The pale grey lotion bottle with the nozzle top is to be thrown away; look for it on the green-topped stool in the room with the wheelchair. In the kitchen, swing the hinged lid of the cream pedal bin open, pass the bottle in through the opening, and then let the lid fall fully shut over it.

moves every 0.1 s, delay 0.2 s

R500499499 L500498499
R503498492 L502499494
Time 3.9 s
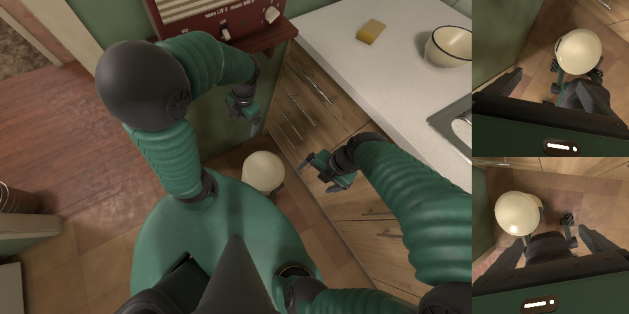C569 R569651289500600500573500432110e547539228 L504649343500600500573500432110e473537286 E543569

R507497481 L504499487
R512497467 L507499477
R516496454 L511499468
R519496448 L513499464
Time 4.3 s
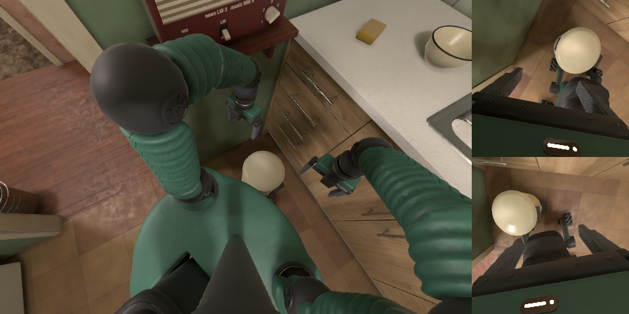C569 R571651284500600500573500432110e546538226 L506649340500600500573500432110e473537285 E543569

R520496447 L513499463
R517497454 L510499469
R513497465 L507499477
R507498479 L504499487
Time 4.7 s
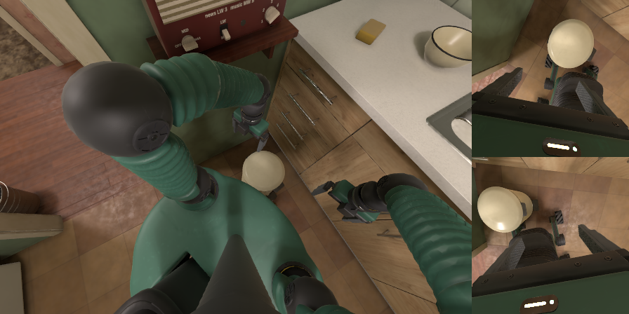C569 R579650264500600501573501432110e543536213 L511649326500600500573501432110e469536278 E543569

R503498491 L502500494
hold
hold
R499499500500500500500
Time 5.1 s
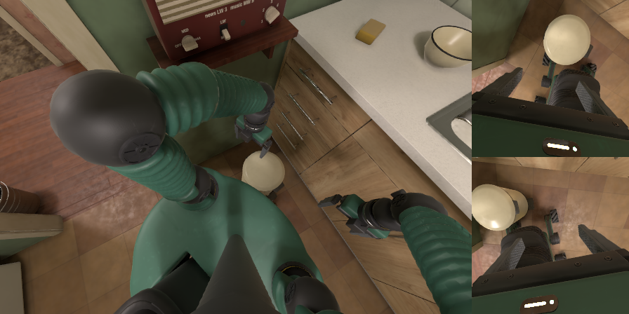C569 R582649256500600500573500432110e541536207 L512649321500600500573500432110e468536276 E543569

hold
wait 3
R500498499 L499498499
L499497499
hold
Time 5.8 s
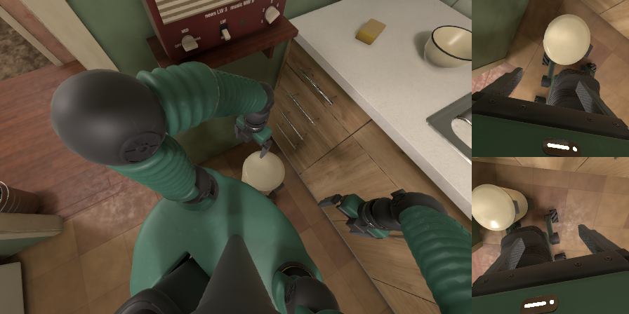C569 R582649257500600500573500432110e541536207 L512649321500600500573500432110e468536276 E543569

R499498499
hold
hold
E503499
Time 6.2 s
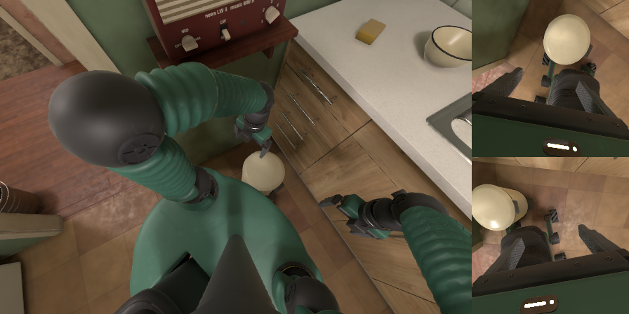C569 R582649256500600500573500432110e541536207 L512649321500600500573500432110e468536275 E543569

E520490
E550476
E584461
E610449
E620444
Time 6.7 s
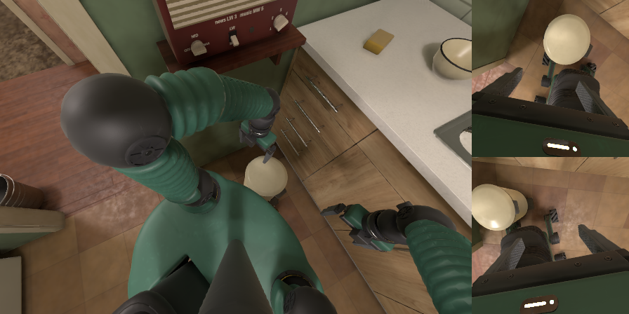C567 R583649249500600500568500426110e538536203 L519649319500600500568500426110e471536277 E548567

E612447
E588459
E553475
hold
